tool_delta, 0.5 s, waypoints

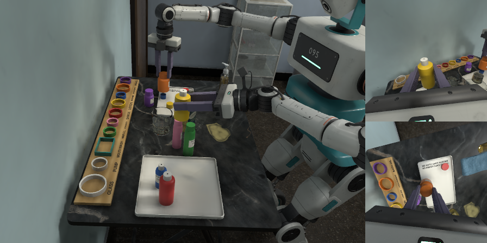R -42 588 1213, 2 100 -1, 94 -2 -35, 39. L 26 481 807, -94 25 25, 26 1 97, 44. Base. Camera 710, 4 56 82, 100 -7 0

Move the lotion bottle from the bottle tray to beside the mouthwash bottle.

R498440531502500550488 L459600476481500504490 B500500500
